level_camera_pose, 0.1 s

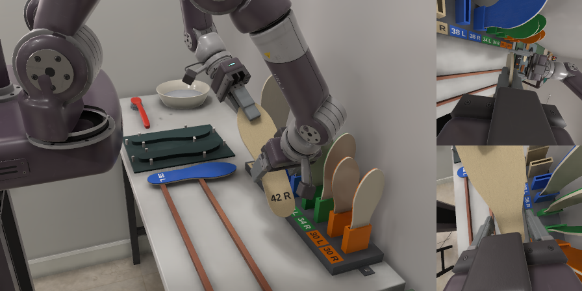R 115 449 761, -22 77 60, 94 1 34, 71. L 72 368 858, 50 63 -59, 22 -75 -62, 9. Base. Camera 598, 0 46 89, 100 0 0
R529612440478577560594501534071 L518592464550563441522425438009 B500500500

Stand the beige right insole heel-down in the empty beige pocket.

R530610438479579557594501534071 L519591467549566444523428435000
